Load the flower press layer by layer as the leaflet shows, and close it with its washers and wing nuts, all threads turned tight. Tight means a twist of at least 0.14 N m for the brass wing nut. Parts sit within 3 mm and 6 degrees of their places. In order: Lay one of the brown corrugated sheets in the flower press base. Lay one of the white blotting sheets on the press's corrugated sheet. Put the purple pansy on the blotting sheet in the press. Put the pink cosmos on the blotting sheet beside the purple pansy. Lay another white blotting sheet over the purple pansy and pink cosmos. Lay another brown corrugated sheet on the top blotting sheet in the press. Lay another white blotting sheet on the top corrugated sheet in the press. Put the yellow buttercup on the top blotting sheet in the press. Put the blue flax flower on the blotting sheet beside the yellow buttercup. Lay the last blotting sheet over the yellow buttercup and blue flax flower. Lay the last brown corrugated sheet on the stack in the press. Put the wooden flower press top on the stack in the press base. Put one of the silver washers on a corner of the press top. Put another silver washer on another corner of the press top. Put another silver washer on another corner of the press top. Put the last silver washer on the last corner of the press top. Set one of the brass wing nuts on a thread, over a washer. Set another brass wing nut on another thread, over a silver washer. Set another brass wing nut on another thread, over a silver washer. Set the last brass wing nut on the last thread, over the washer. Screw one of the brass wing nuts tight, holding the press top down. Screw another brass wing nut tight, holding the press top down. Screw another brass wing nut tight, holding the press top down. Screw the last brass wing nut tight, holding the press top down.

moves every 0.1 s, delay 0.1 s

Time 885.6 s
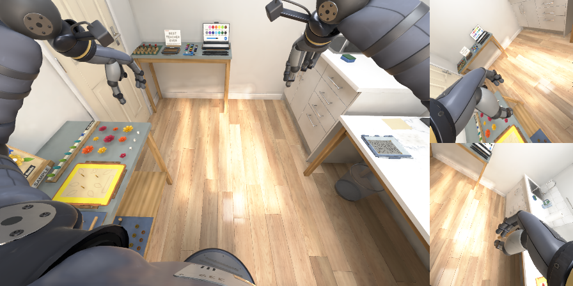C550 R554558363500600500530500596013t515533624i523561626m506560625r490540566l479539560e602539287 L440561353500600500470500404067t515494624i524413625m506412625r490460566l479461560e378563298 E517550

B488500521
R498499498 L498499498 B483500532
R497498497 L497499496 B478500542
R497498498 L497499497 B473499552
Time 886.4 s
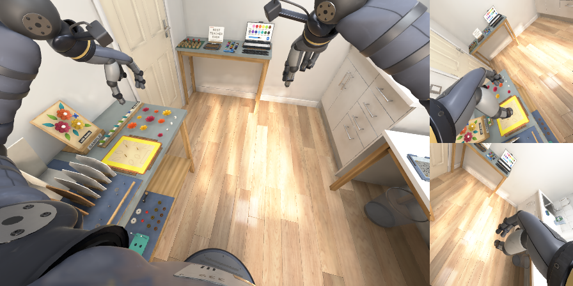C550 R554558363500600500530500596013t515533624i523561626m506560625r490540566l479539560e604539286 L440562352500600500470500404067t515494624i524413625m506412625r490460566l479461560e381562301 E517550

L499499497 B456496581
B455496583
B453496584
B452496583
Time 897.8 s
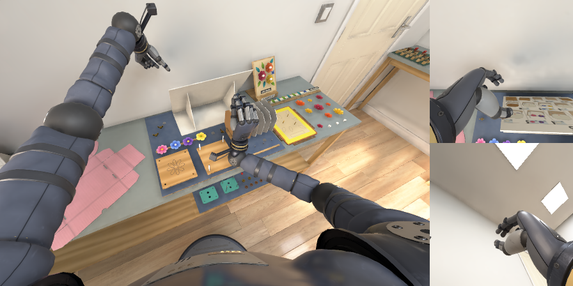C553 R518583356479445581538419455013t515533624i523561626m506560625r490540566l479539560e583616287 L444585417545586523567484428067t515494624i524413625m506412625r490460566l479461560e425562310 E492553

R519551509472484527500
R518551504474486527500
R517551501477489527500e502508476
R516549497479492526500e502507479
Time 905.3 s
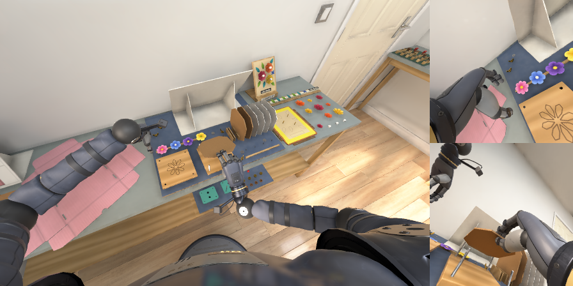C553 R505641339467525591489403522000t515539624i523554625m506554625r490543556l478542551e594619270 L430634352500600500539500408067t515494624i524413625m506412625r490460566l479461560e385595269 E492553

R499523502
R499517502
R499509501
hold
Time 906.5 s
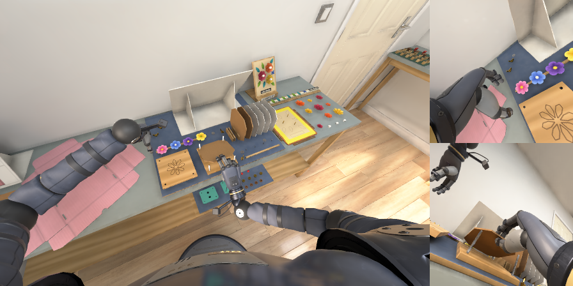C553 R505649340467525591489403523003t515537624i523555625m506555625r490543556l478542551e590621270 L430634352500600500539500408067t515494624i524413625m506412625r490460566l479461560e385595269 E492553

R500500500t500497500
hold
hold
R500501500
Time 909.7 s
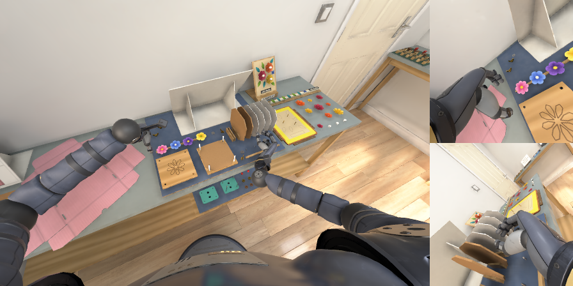C553 R554644375468499595595498532013t515533624i523560625m506561625r490540566l479539560e599615272 L430634352500600500539500408067t515494624i524413625m506412625r490460566l479461560e385594269 E492553

R493500518
R496500510
hold
hold
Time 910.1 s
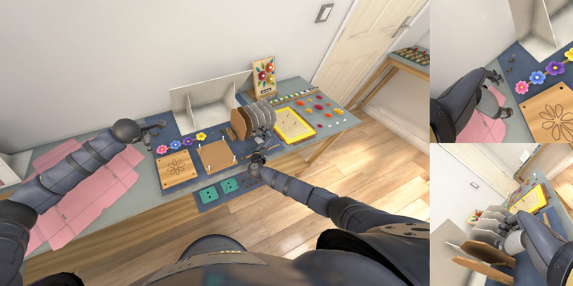C553 R552645381468499595595500532013t515533624i523560625m506561625r490540566l479539560e593616277 L430634352500600500539500408067t515494624i524413625m506412625r490460566l479461560e385594269 E492553

hold
Rt500504500i500495500m500495500
hold
Ri500495500m500495500
Rt500503500i500495500m500495500
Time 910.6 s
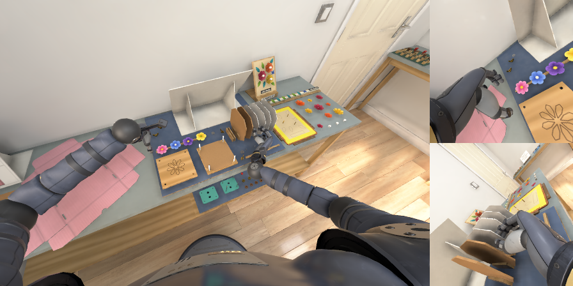C553 R552645381468500595595500532005t515536624i523556625m506557625r490540566l479539560e593616277 L430634352500600500539500408067t515494624i524413625m506412625r490460566l479461560e385594269 E492553

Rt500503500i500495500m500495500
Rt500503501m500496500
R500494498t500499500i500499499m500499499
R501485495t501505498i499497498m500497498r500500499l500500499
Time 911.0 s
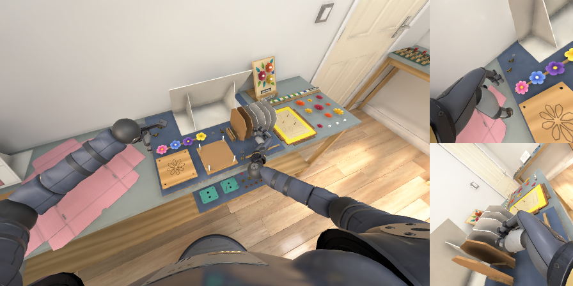C553 R552645381468500595595500532000t515538625i524552626m507553626r490540566l479539560e593616277 L430634352500600500539500408067t515494624i524413625m506412625r490460566l479461560e385594269 E492553

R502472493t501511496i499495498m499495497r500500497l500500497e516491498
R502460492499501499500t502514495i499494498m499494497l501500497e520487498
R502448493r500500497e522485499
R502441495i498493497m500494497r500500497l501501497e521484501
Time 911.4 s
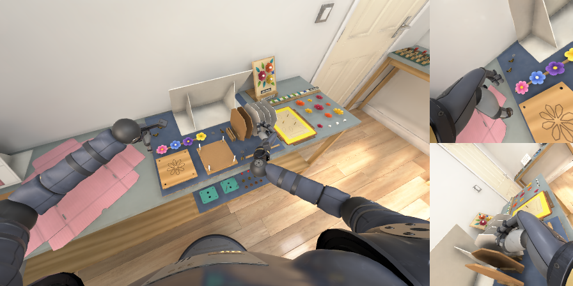C553 R553631378469501595595500531000t515540624i524551625m506552625r490540563l479539557e599613276 L430634352500600500539500408067t515494624i524413625m506412625r490460566l479461560e385595269 E492553

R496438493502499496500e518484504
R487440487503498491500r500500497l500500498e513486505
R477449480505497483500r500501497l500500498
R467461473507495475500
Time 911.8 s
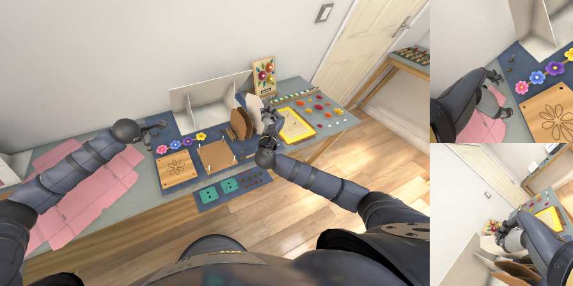C553 R548603372466503594593485534000t515540624i524551625m507552625r490540559l479540554e607606278 L430634352500600500539500408067t515494624i524413625m506412625r490460566l479461560e385594269 E492553

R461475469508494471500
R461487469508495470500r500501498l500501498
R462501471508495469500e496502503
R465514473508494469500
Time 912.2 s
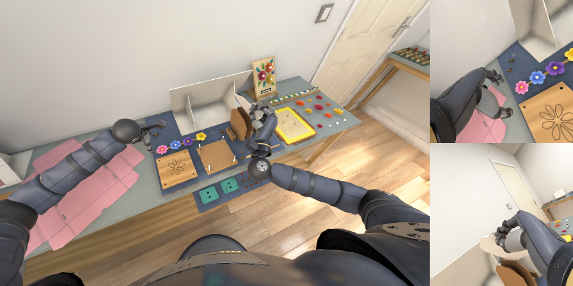C553 R533596361462508592578449536000t515540624i524551625m507552625r490542557l479541552e606606279 L430634352500600500539500408067t515494624i524413625m506412625r490460566l479461560e385594269 E492553

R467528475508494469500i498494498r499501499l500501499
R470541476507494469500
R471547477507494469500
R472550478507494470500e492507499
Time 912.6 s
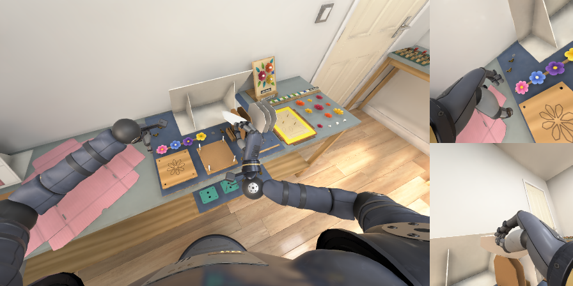C553 R518613349460517590538413533000t515539624i523551625m507552625r489542556l478542551e603609277 L430634352500600500539500408067t515494624i524413625m506412625r490460566l479461560e385594269 E492553

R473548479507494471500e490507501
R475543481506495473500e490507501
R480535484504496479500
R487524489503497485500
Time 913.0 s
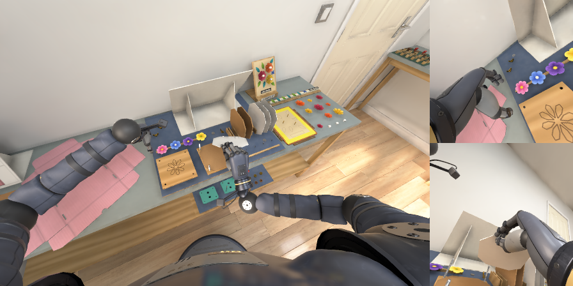C553 R507631340462524589500403525000t515540624i523552626m507552625r489542556l478542551e599613278 L430634352500600500539500408067t515494624i524413625m506412625r490460566l479461560e385594269 E492553

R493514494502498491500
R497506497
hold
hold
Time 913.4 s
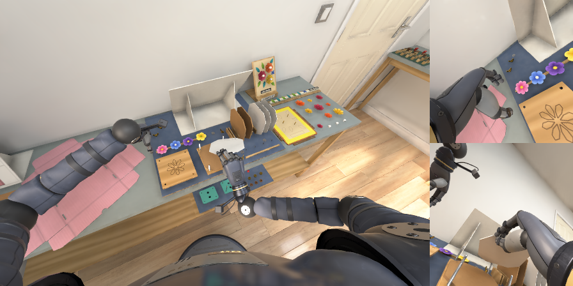C553 R505635339462525589491403523000t515540624i523552626m507552625r489542556l478542551e597613277 L430634352500600500539500408067t515494624i524413625m506412625r490460566l479461560e385595269 E492553

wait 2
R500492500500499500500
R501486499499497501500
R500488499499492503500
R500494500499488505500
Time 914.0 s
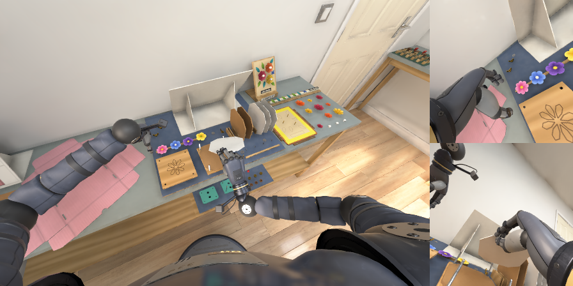C553 R505632339460526588491403524000t515540624i523552626m507552625r489542556l478542551e599612278 L430634352500600500539500408067t515494624i524413625m506412625r490460566l479461560e385594269 E492553

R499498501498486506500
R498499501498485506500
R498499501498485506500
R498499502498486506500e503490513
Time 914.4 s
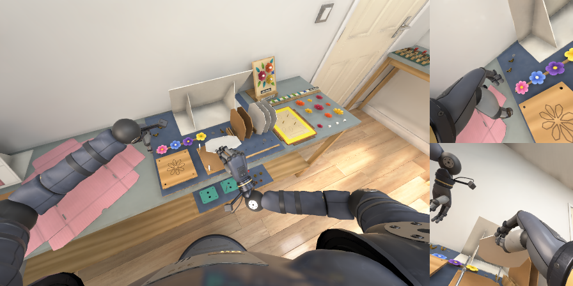C553 R504631338442524578495403525000t515540624i523552626m507552625r489542556l478542551e603607281 L430634352500600500539500408067t515494624i524413625m506412625r490460566l479461560e385594269 E492553

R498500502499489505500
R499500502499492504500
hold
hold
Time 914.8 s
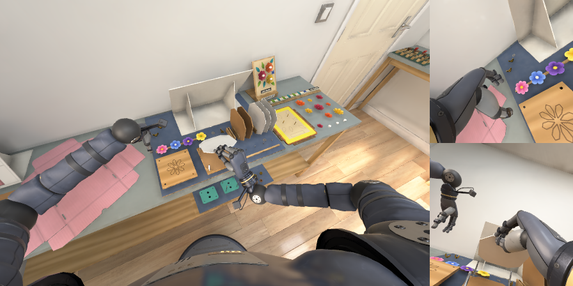C553 R503630339428520567498404526000t515540624i523552626m507552625r489542556l478542551e604604285 L430633352500600500539500408067t515494624i524413625m506412625r490460566l479461560e385594269 E492553

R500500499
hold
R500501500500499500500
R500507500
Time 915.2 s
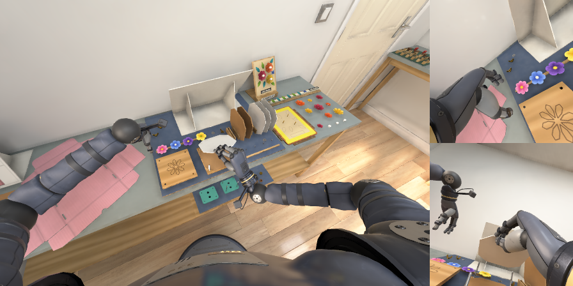C553 R503630339428520566498404527000t515540624i523552626m507552625r489542556l478542551e604604285 L430633352500600500539500408067t515494624i524413625m506412625r490460566l479461560e385594269 E492553

R499514500501500500500
R498521501
R498524502
R499521502
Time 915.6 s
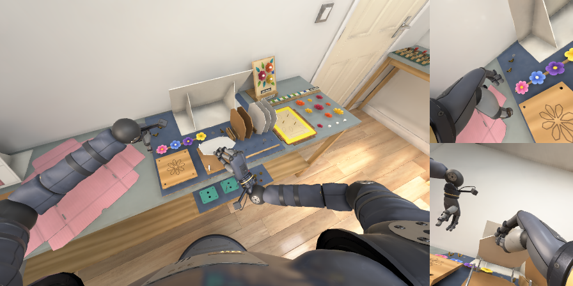C553 R503636339427519566498403526000t515540624i523552626m507552625r489542556l478542551e601606285 L430633352500600500539500408067t515494624i524413625m506412625r490460566l479461560e385594269 E492553

R499515502
R500508501
hold
hold
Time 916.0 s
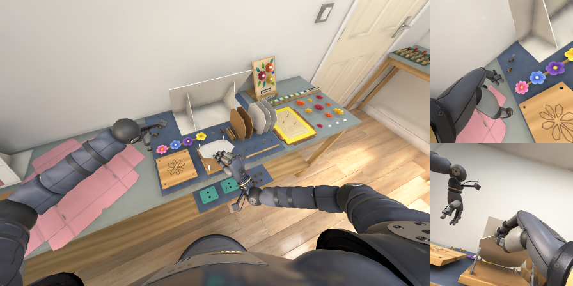C553 R502642340427519566498403526000t515540624i523552626m507552625r489542556l478542551e597609285 L430633352500600500539500408067t515494624i524413625m506412625r490460566l479461560e385594269 E492553

R500500500
Rt501510497i499495498m499496499
Rt500503499i500498499m500499499 L500499500
Rt500499500i500501500m500501500
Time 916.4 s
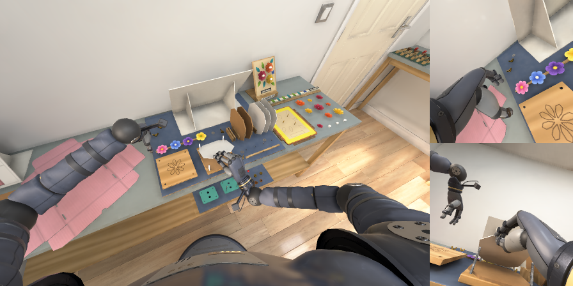C553 R502643340427519566498403526000t515539624i523552626m507552625r489542556l478542551e597609285 L430633352500600500539500408067t515494624i524413625m506412625r490460566l479461560e385594269 E492553

R500501500t500498500i500502500m500502499
Rt500497500i500503500m500503500 L500500500
R500503499t500496500i499504500m500504500
R501506498t500494500i500507500m500506500r500500503l500499504 L500501500
